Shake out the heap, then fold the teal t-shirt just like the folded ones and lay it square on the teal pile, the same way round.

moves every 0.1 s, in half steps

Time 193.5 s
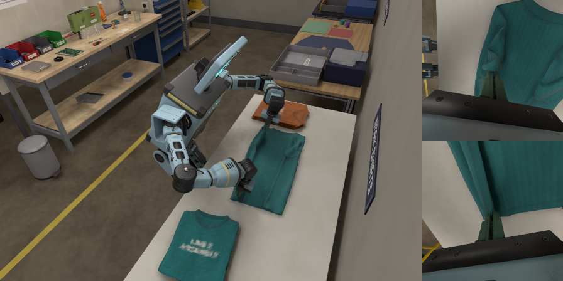C540 R529798494480598510589522459004e469727461 L578780603478597510588524460003e584735675

R502500501507500515500 L541510483498530510500e509484470
R502502501509500516500 L541510483498530510500e508492467
R500504500509500516500 L539516483496528512500e506504467
R500504500509500516500 L539520483496524512500
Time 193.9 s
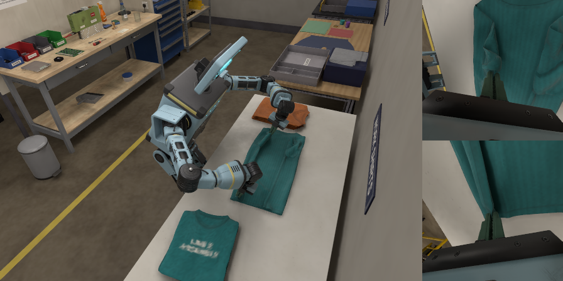C540 R529798494470594516586534461004e474728462 L588783599471595513575531441003e586734668

R500502500506500516500 L537526485498522510500
R500504503506500516500 L535532485498522510500
R502506501509500516500 L533534484496524512500
R500506500509500516500 L532534486496522512500
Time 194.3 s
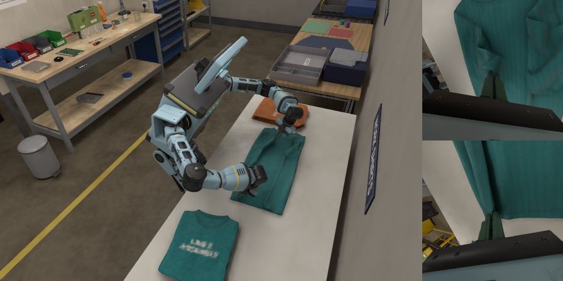C540 R529799494458589521581546463003e480730464 L596789596465592517560536429003e587737659

R501506498509500516500 L529536486496520512500
R503508500509500516500 L526538487496516509500
R502508501507498515500 L522536489497512508500
R502506501506500512500 L517532493497510508500
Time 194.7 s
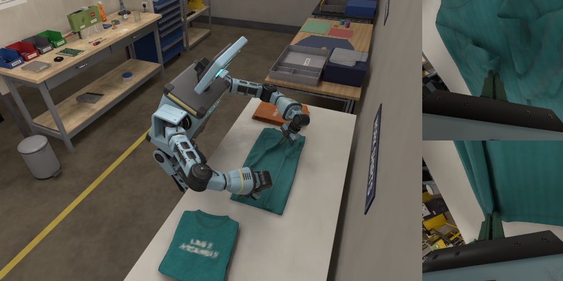C540 R529801494448582526575558467003e485733467 L601797593460589520548539421003e586740650

R502506501504500508500 L512524496498508506500
R500504500501500506500 L507516497500506503500
R500502500500500503500
hold
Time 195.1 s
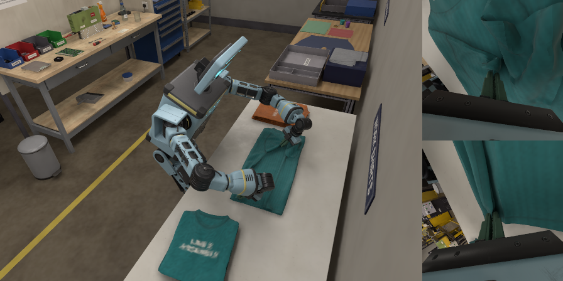C540 R530802494445579527572561468003e487734468 L603801593458588521543540419003e585742646

hold
hold
hold
R503494500500500500511 L502494497500500500512
R503490500500500500522 L503490495500500500523
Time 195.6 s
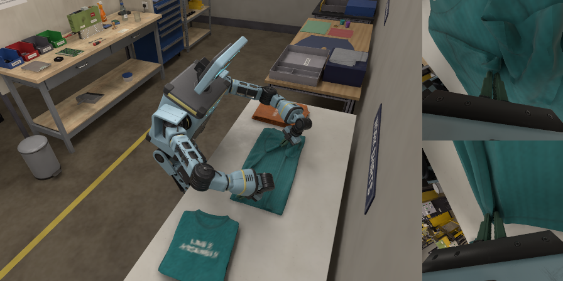C540 R530801494445579527572561468014e487734468 L603800592458588521543540419012e585742646

R504492498 L503488495
R504494498500500497500 L502490497
hold
R504500498 L502498497498500499500
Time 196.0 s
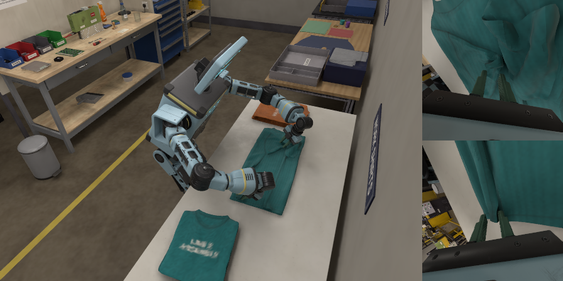C540 R531800494446580527573560468025e487733468 L604798592458588521543540419026e585741645

R512504494497500493500 L506500487498500496500
R522506489493500485500 L512498476497500493500
R534506482491500482500 L514496466494500488500
R541506480489500480500 L516496460491500484500
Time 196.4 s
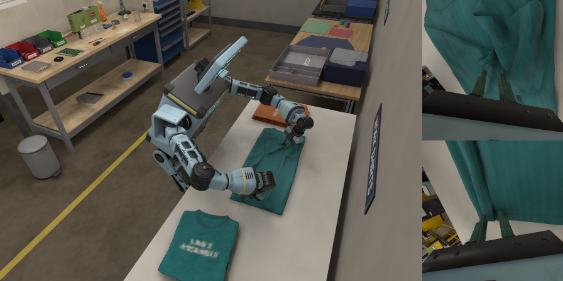C540 R535801492453585524578552465025e487732468 L606798587463591518545535418026e585740642

R543504481489500480500 L516494460491500484500e500484483
R542498478489500480500 L516488463491500484500
R542490478490500479500 L513474468493500483500
R540478481490500479504 L507462476493500483504
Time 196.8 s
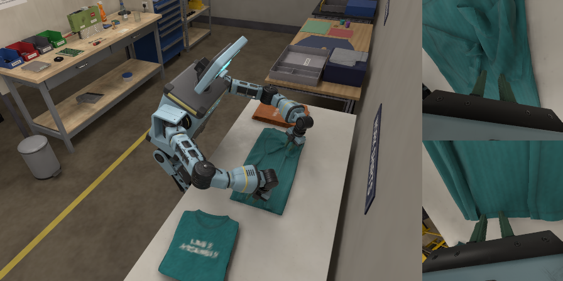C540 R544801487465592517584539462025e488731468 L609796580473595513548526416026e585736639

R530454485488500479500 L507440490491500484500
R522430489488500479505e480456486 L507426507491498484508
R511416495490500479500e468450483 L502416526491498484500
R501412498489500480505 L495412538491500484505
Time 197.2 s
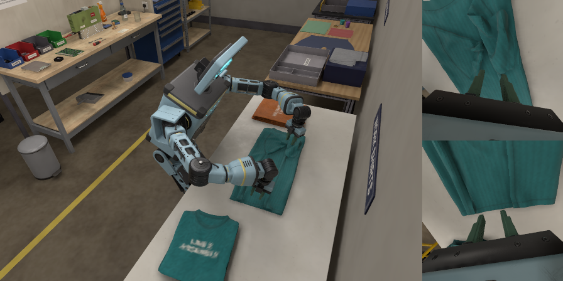C540 R550787484482598509589520460035e484722466 L611780580486599506552513415035e587730647

R494412501491500482500 L494416540493502485500
R489422505491500484500 L494434540494500488500e502466557
R489440505494500488500 L495452531496500492500
R492460504496500492500 L496470519499500494500
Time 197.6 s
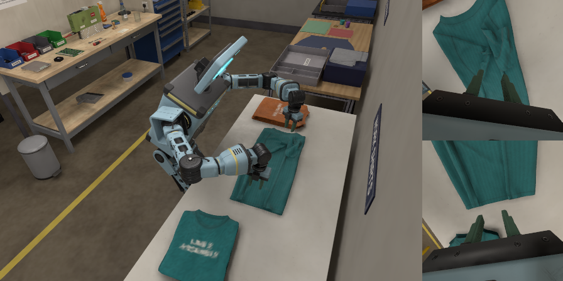C540 R548770485495600502591506459040e477715463 L609764588496600501552503415040e588723660

R496482502498500496500 L497488508
hold
hold
R500500500
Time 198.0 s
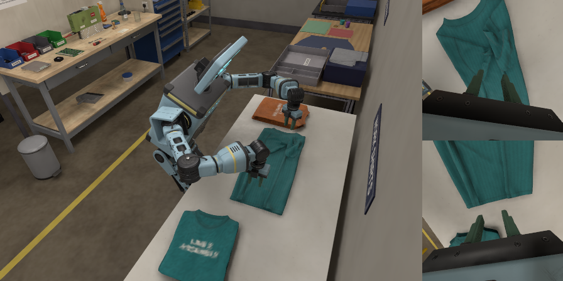C540 R548768485497600501591503459040e475714463 L609763589497600501552503415040e588722661

R499500502
R499502509
R496506519500500500494
R493512539 L500500500
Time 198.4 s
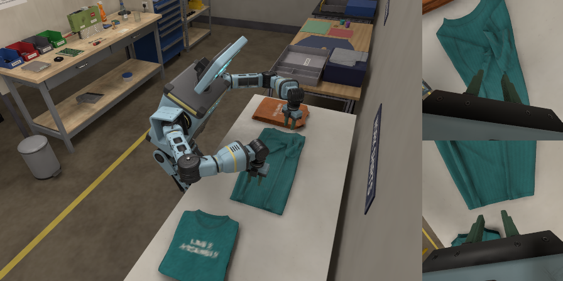C540 R547769489497600501591504459034e476715463 L609763589497600502552503415040e588722661

R488518555500500497491
R486524569
R485528577501500498494
R487532579e521502508
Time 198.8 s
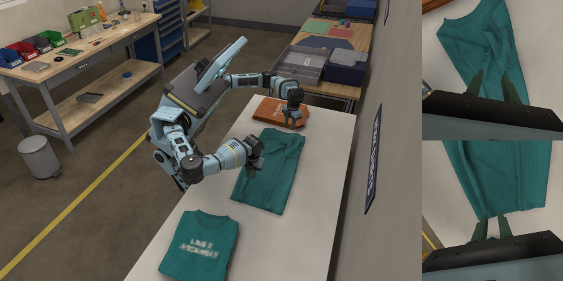C540 R544774504498600501591502459022e478717463 L609763589497600502552503415040e588722661

R485534577498500499494e529504511
R486536576e534510514
R488540577500500497494
R488536580
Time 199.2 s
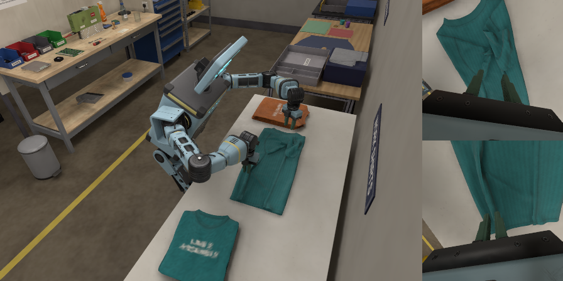C540 R541782521500600500591500459010e485718466 L609763589497600501552503415040e588722661

R486542583502500501497
R490544581
R491550572
R494552544
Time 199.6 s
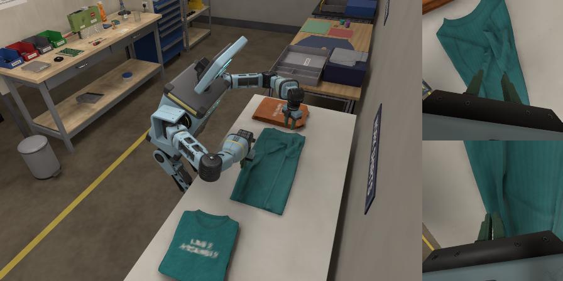C540 R539791536499600500591501459004e496724473 L609763589497600502552503415040e588722661

R497550518
R500540503
R500528500
R500514500
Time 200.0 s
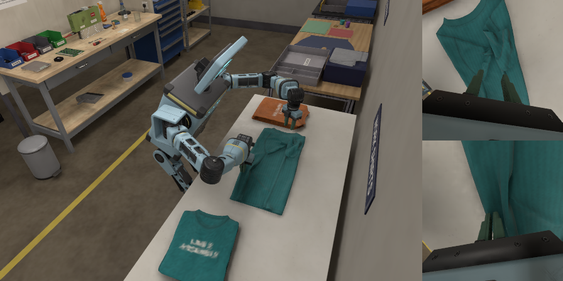C540 R538800539499600500591501459004e498730474 L609763589497600502552503415040e588722661

hold
hold
R504500498
R511500495
R518500491
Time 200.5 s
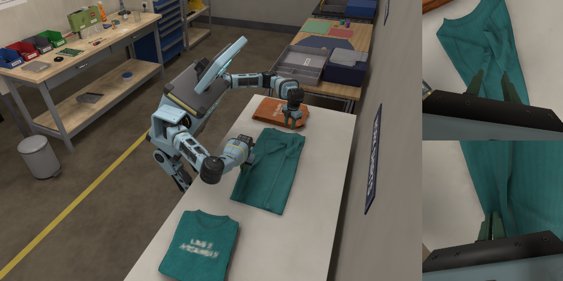C540 R539801538499600500591501459004e498730475 L609763589497600502552503415040e588722661

R525500486500500497500
R528502481e503494502
R529502476e503492502
R527504472
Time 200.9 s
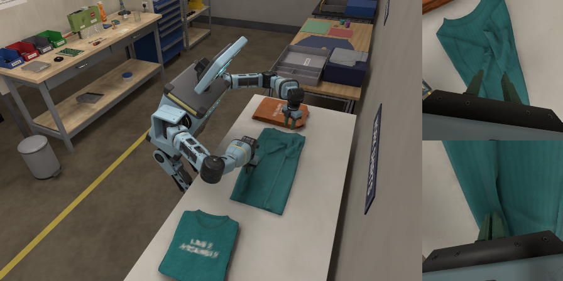C540 R545801534500600500591500459004e498729475 L609763589497600502552503415040e588722661

R525504468
R520506465
R514506463
R504506463
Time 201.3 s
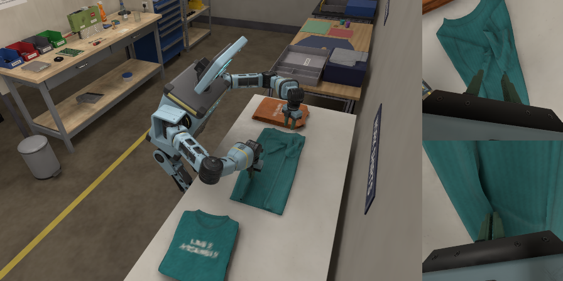C540 R549802528501600500591500459004e496729473 L609763589497600502552503415040e588722661

R495504465
R491502464
R487500462
R485500463
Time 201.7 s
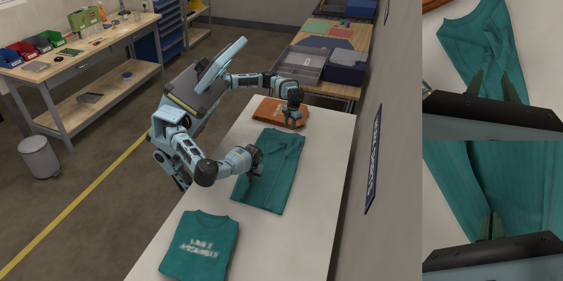C540 R548803520501600500591500459005e491729470 L609763589497600501552503415040e588722661

R485500463
R487500462
R487500462
R486500461
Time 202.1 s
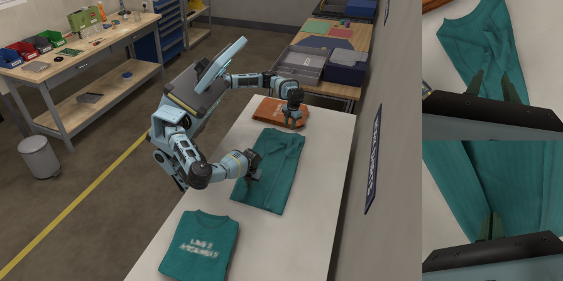C540 R545803510501600500591500459005e484729466 L609763589497600501552503415040e588722661

R485500463e476488488
R486500464e474492489
R486500464e471496489
R486502464
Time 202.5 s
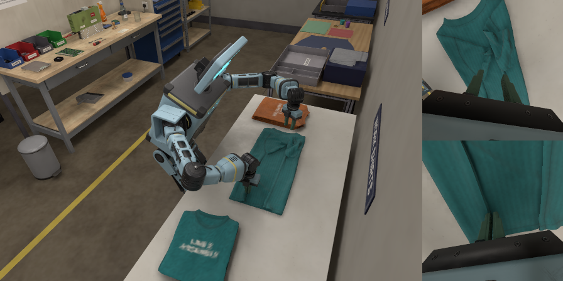C540 R542803502501600501591500459004e477727463 L609762589497600501552503415040e588722661

R486500464
R486500464
R486500461
R485498458
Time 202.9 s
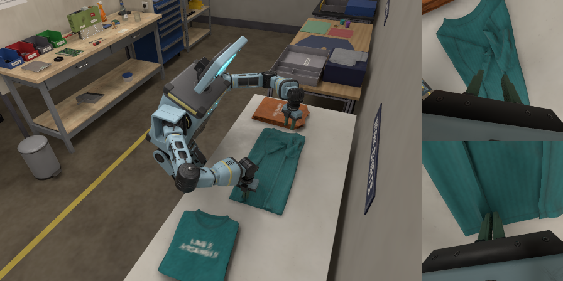C540 R539803494501600500591500459004e471727461 L609763589497600501552503415040e588722661

R485498458
R487498462
R490496466499500502503
R492490473
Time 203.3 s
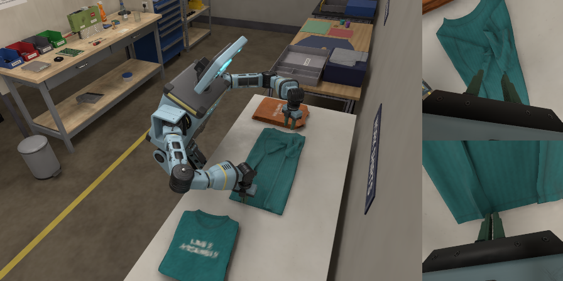C540 R536802486500600500591500459005e466727460 L609763589497600501552503415040e588722661

R493484478500500500505
R498474482
R501464484500500500504
R505458486
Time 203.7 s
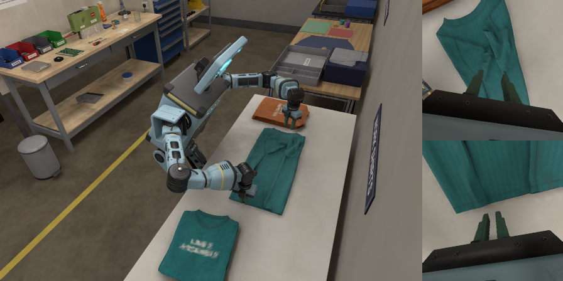C540 R535797481500600500591500459014e463725459 L609763589497600502552503415040e588722661

R508456489500500500505
R509458491
R510462492500500500505e504480501
R510466492
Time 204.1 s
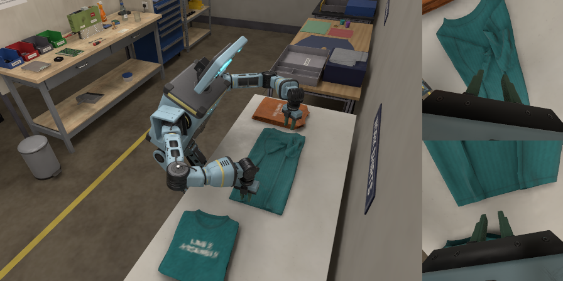C540 R537787479500600500591500459024e463721459 L609763589497600502552503415040e588722661

R513464492500500500505
R515464493
R517466493500500500504
R517470493
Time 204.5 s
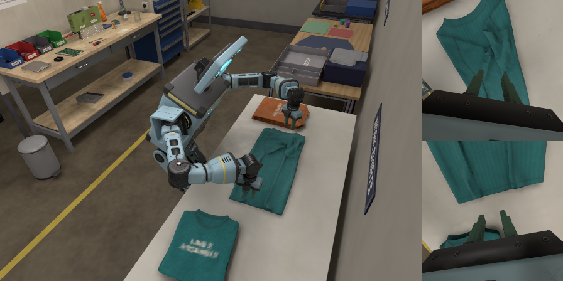C540 R540780477500600500591500459033e465718460 L609763589497600502552503415040e588722661

R515474496
R509482497
R505488496
R504494498
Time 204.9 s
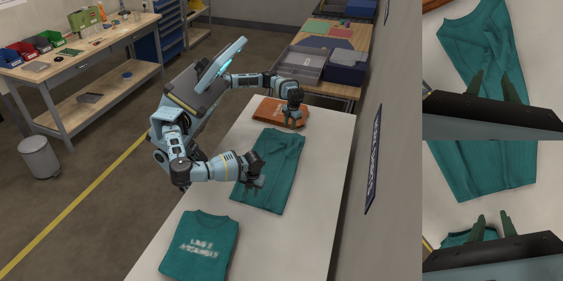C540 R543775476500600500591500459033e467717460 L609763589497600502552503415040e588722661

hold
hold
hold
B500499500
B500496500
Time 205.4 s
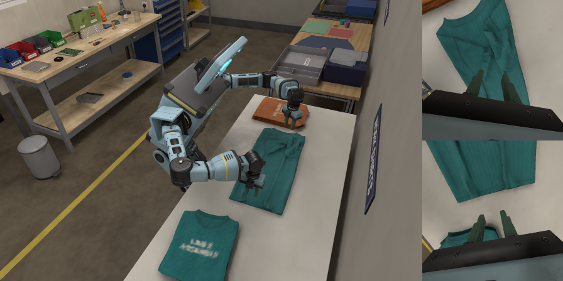C540 R543775476500600500591500459033e467717460 L609763589497600501552503415040e588722660

B500493500
B501489500
B501485500
B501481500
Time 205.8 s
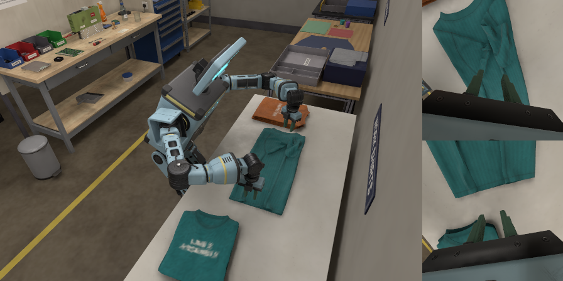C540 R541775471500600500591500459033e465717456 L607763584497600501552503415040e586722656

B502477500
B502474500
B502472500
B503470500
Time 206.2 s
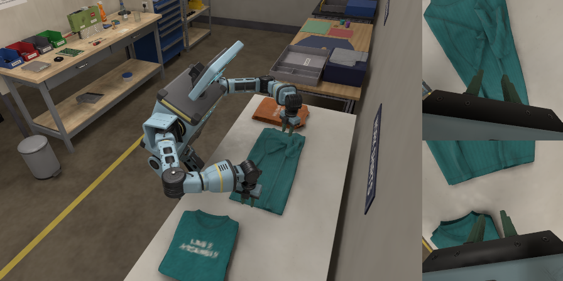C540 R536775460500600500591500459033e461717446 L602763572497600501552503415040e582722646

B503467500
B503465500
B503464499
B503463499
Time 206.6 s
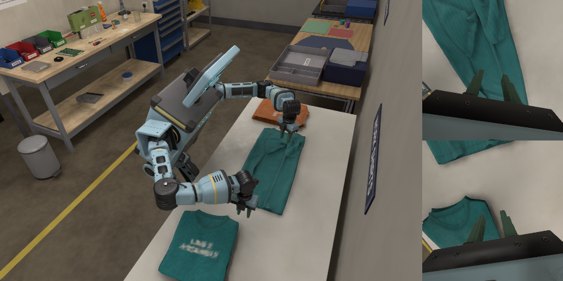C540 R530775445500600500591500459033e455717431 L597763558497600502552503415040e576722632

B502463500
B503462500
B503463500
B503463500
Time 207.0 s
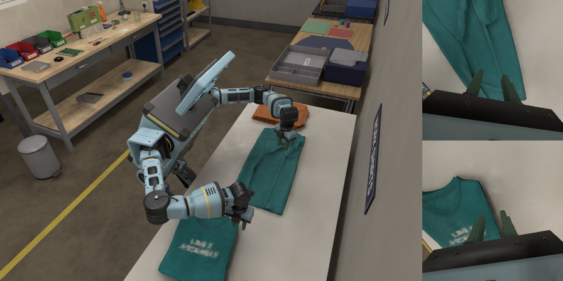C540 R524775430500600500591500459033e449717416 L590763542497600502552503415040e570722616

B503464500
B503466500
B502468500
B502470500
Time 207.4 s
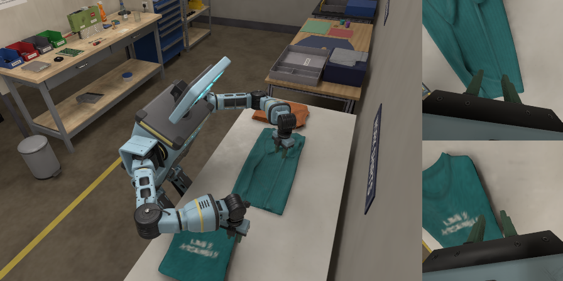C540 R519775416500600500591500459033e443717402 L585763528497600502552503415040e564722602

B502472500
B502475500
B502479500
B502482500
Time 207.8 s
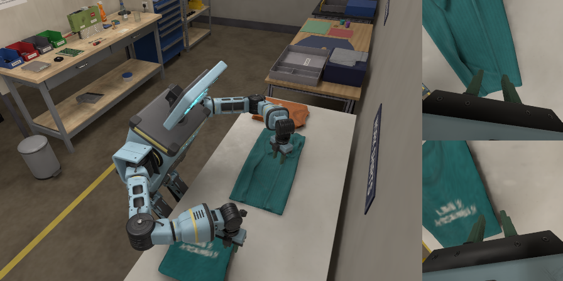C540 R515775406500600500591500459033e439717391 L581763518497600502552503415040e560722591

B501485500
B501489500
B500493500
hold
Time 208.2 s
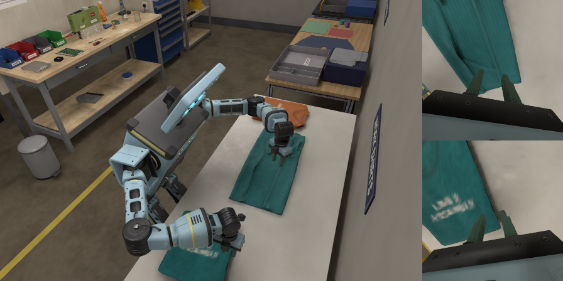C540 R513775402500600500591500459033e437717386 L579763514497600502552503415040e558722587

hold
hold
hold
hold
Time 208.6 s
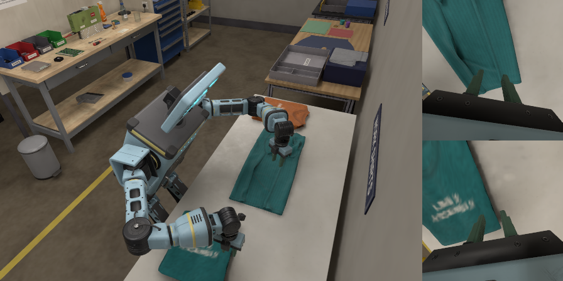C540 R513775402500600500591500459033e437717386 L579763515497600502552503415040e558722587

hold
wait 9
R499500502
R500500510500504500500 L501500496500502500500
R500500522500510500503 L500502490500506500500
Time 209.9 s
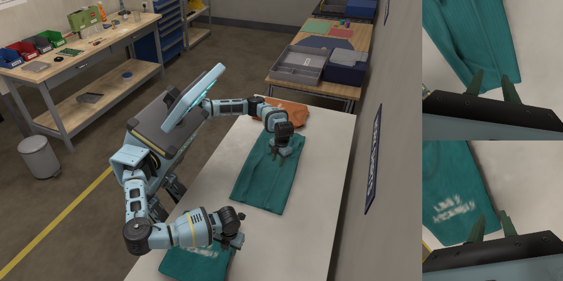C540 R513775404500600500590500456033e437717386 L579763514497600502551503414040e558722586

R496500544500516500500 L500504483500512500500
R496502565500524500500 L500506476498516499500
R497502578500532500500 L497508469498520499500
R497504585500536500500 L500512466498524499500
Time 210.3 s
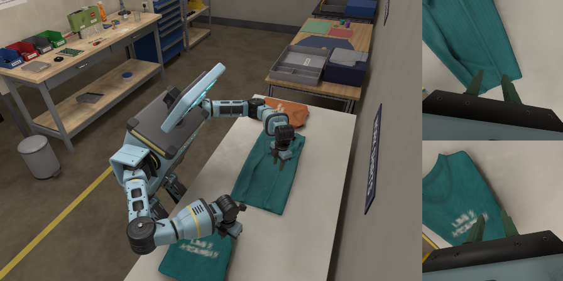C540 R512775419501600500579499439036e440717387 L579764508498600501539502408040e558722582

R498504591502536501500 L499514463498524499500
R499506589502536501500e541490514 L498516464498524499500
R501506586502536501503 L498518464500524497500
R502506584500536500500 L498520464500524497500
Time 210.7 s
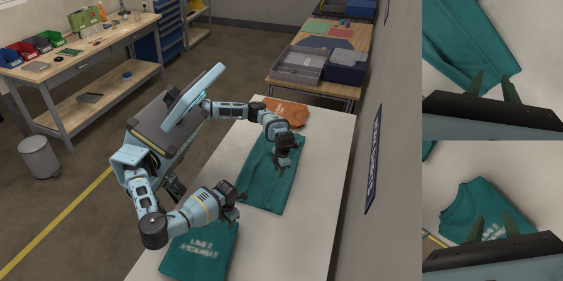C540 R512777438500600500560500420039e450715390 L579768500499600501521501402040e558723574

R504508581500538500500 L497524466500524500500
R508508579503538500500 L497524466498524499500
R511508578503536500500 L497524466498524499500
R512510577500536500500 L496524468498524499500
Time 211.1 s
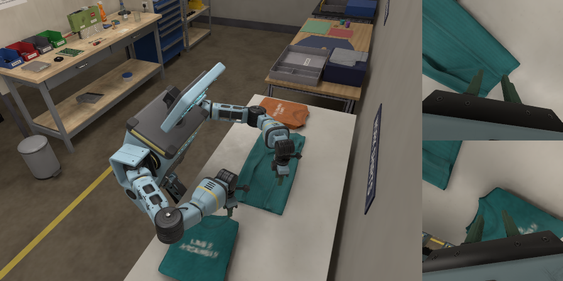C540 R514778456500600500535500406039e462716396 L578773493499600501503501400040e557726567

R516510575500538500503e559498538 L494526467498524499500
R519512571502538501500e558498543 L494528467498524499500
R521514568502536501500 L495530469498522499500
R524518568500536500500 L495530469498520499500
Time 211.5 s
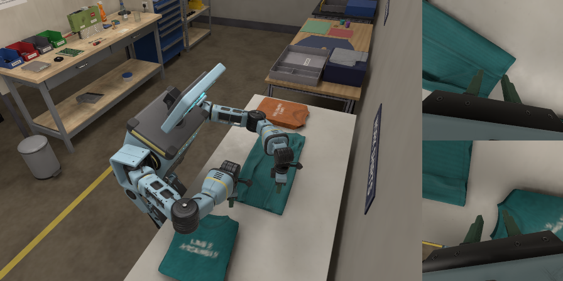C540 R518781471499600500508500400042e475717406 L577780486500600500485500401040e556729561

R524526568500536500500 L495536469500520500500
R523534565501536498500 L495540469500520500500e488510468
R521540564501538498500 L493544468500518500500
R521542561500536500500 L492544470498518499500
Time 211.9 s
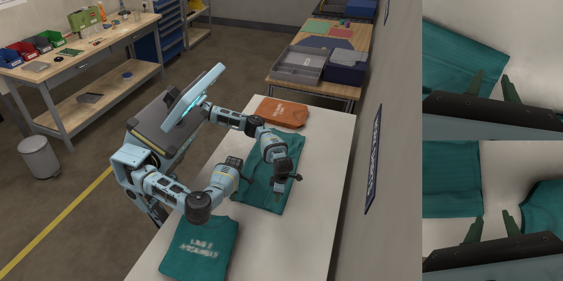C540 R523789486500600500479500402042e485721417 L575789479500600500470500404040e553731554

R520540555500532500500 L493546475498518499500
R517534546501528498500 L496538478500514500500
R512526532501520498500 L497526483500510500500
R507516517500512500500 L497516491498506499500
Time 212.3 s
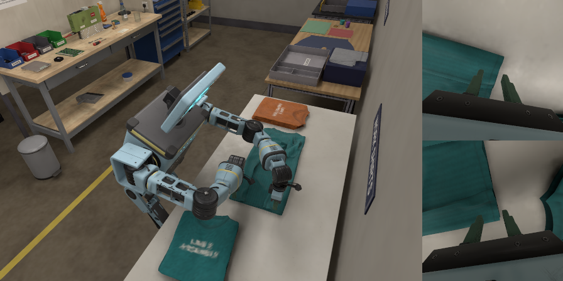C540 R526796495500600500462500408042e491726427 L574796475500600500461500408040e550736548

R503506509 L500508497
hold
hold
hold
R502504501 L502504501500500500503
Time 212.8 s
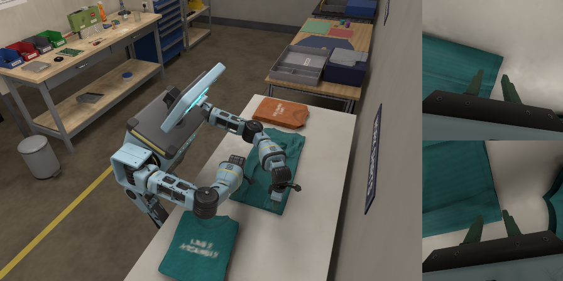C540 R526796495500600500461500408042e492727428 L574797474500600500461500408040e550736548

R502510504 L504508505
R503516509 L504516508
R504520512501502498503 L508520510
R505524513 L506524512
